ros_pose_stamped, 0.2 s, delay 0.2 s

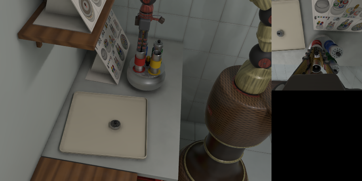R 584 -208 274, 0 0 -100, -21 -98 0, 20. Camera 883 1023 1168, -17 -70 -69, -98 15 9
pose: {position: {x: 0.5845, y: -0.2077, z: 0.2740}, orientation: {x: -0.994, y: 0.108, z: 0.000, w: 0.001}}
gripper: {position: 0.0200}

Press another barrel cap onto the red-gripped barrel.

pose: {position: {x: 0.5844, y: -0.2069, z: 0.2839}, orientation: {x: -0.994, y: 0.108, z: 0.000, w: 0.001}}
gripper: {position: 0.0239}
